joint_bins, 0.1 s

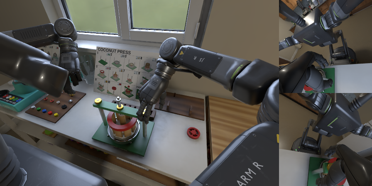R joints 139 37 -114 94 -27 95 77, 421 -148 931, 0 1 -100, -90 43 0, 75, tips 15 2 124, 24 91 125, 6 93 125, -10 41 64, -21 39 59. L joints 144 43 -113 92 155 -105 -101, 412 202 977, -3 1 -100, 88 48 -2, 40, tips 15 -19 125, 24 -74 126, 6 -74 125, -10 -40 66, -22 -39 59. Torso joints 127. Base. Camera 113 -221 1288, 71 29 -64, 35 -94 -4

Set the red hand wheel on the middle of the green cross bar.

124 127 130 129 119 141 106 202 128 128 128 128 128 128 128 128 128 128 128 128 128 128 128 131 142 127 131 125 134 144 107 128 128 128 128 128 128 128 128 128 128 128 128 128 128 128 128 128 128 128
